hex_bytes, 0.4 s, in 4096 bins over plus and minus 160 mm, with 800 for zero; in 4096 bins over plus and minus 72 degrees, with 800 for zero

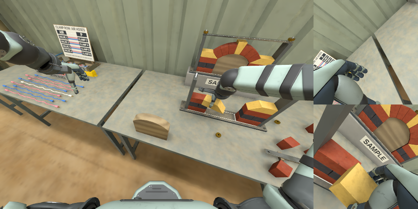R 315 430 404, 0 100 0, 58 0 81, 53, tips 12 6 105, 18 71 105, 3 72 105, -11 72 102. L -320 274 360, 0 100 0, -1 0 -100, 74, tips 13 4 105, 18 -83 106, 3 -83 106, -10 -83 102. Base. Head 0 48. Camera 606, 0 74 67, 100 0 0

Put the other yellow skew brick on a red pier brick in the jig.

B07A747B28087F867388680C8637DB8027CE7F480A7F37FF8008008007FC7FF801800800800149800800800800800800800800800800800800800800800800800
